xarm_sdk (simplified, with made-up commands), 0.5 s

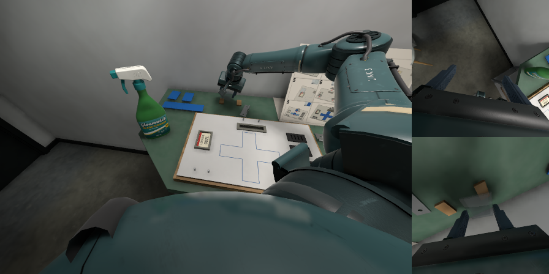R 574 -458 31, 44 -24 -87, 74 65 19, 55. L 397 302 309, 46 7 -88, 14 -99 -1, 105. Base. Head -31 49. Camera 96 -40 418, 56 -34 -76, -52 -86 0
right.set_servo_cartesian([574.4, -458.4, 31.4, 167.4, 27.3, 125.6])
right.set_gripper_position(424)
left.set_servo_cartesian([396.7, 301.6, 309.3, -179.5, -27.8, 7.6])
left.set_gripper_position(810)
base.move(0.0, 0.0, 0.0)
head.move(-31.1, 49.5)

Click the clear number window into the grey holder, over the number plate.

right.set_servo_cartesian([504.4, -368.0, 81.7, 173.3, 28.5, 130.8])
right.set_gripper_position(322)
left.set_servo_cartesian([396.3, 301.9, 309.4, -179.5, -27.8, 7.6])
base.move(-0.2, 0.0, 0.0)
